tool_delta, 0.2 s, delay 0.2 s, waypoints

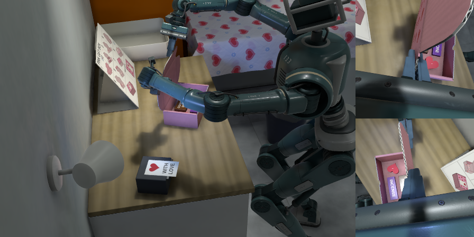R -89 821 1531, -29 81 -50, -95 -18 25, 0. L -123 922 1428, 19 69 69, 97 0 -26, 2. Base. Camera 1102, -4 60 80, 100 7 0

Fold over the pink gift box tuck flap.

R475464524510500507500 L499500500500499499498 B500500500
